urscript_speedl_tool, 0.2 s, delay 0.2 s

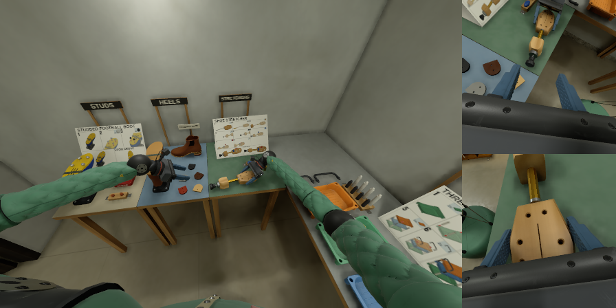R 93 801 661, -72 64 -26, -36 -2 93, 87. L -229 585 512, 68 64 35, 45 0 -89, 60. Base. Camera 824, 0 66 75, 100 0 0

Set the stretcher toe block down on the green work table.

speedl(in_tool([0.002, -0.001, 0.001, 0.00, 0.00, 0.00]), a=5) # right
rq_move(14) # right
speedl(in_tool([0.072, -0.046, 0.176, -0.08, -0.06, 0.04]), a=5) # left
rq_move(125) # left
set_base([0.000, 0.000, 0.00])
